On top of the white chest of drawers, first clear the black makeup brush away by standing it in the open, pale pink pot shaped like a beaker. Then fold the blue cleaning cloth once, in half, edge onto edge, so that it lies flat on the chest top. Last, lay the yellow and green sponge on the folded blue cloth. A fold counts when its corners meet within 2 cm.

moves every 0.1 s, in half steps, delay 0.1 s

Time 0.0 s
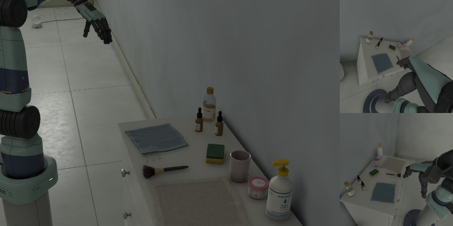C528 R428660704500600500587500451096t515488623i521606624m504606625r487607622l472604602e371612625

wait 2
Ri501500500r500489501l500498501
Ri502500500m501500500r500458494l502476507
Ri502500500m502500500r502437467l506446496
Rm502500500r503451448l507440468
Rl505463455
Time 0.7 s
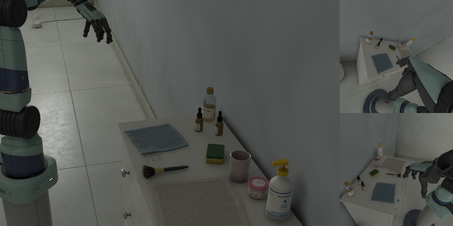C528 R428660704500600500587500451096t515488623i523605624m505606625r488561612l474575609e371612625

Rl501490466
Rl500500486
Rt500501500i500499500m500499500r500501495l500501494
R507510490500502500500t500512501i500485501m500488500
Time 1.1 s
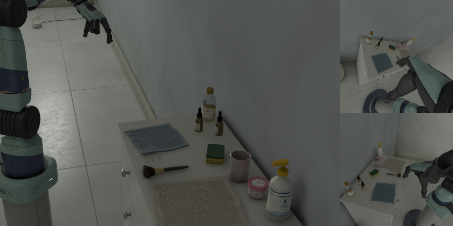C528 R428660704500600500587500451096t515488623i523606624m506606625r490539571l478538563e371612625

R518524473500506500500
R535542451500510500500t500514501i501488500m500488500r500500499
R547558433500514500500t500512500i501489500m500488500
R555568421500518500500t500513500i500488500m500488500
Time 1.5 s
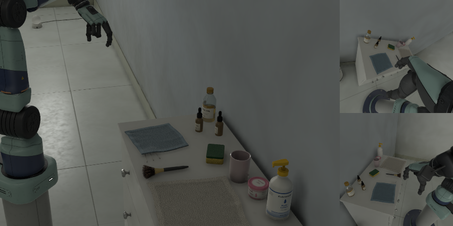C528 R431663701500600500585500448077t515501624i523590625m506594625r490540566l479539560e370612624

R559574414500520500500t500512500i500488500m500488500
R560576413500520500500t500511500i500488500m500488500
R560576413500518500500t500510500i500495500m500488500
R559576414500518500500t500508500i500495500m500495500
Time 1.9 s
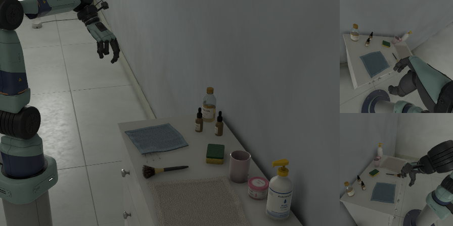C528 R441676686500600500579500439046t515516625i524575625m506578625r490540566l479539560e369612619

R560576413500518500500t500503500i500497500m500495500
R560576413498520499500t500503500i500497500
R560576413498520499500t500506499i499496500m500495499r500500499l500500499
R560576413500520500500t500501500i500499500m500499500r499500500l501500500
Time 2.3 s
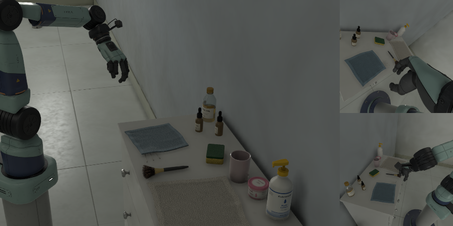C528 R452689671499600500572500430032t515523625i524570625m506570626r490540566l479539560e369612619

R560576413500520500500r499500500
R560576413501518498500t500498500r500500501
R560576413499518497500i500501500
R559576412498518499500
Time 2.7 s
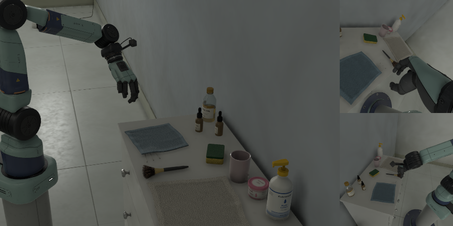C528 R463703655499600500563501422030t515524624i524569625m506569625r490540566l479539560e373612624

R559576414498520499500e548510554
R560576413500520500500e558514558
R559574414501520498500e565518558
R560574413500520500500
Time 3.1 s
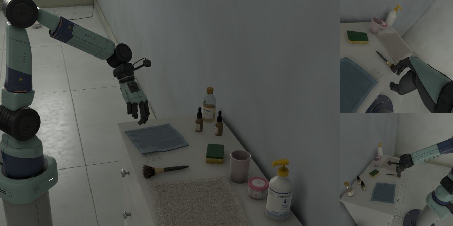C528 R473717640500600500553500415030t515524624i524569625m506569625r490540567l479539560e381613633

R559574414498518499500
R559576414498518499500
R558574416499518497500
R551564426501516498500
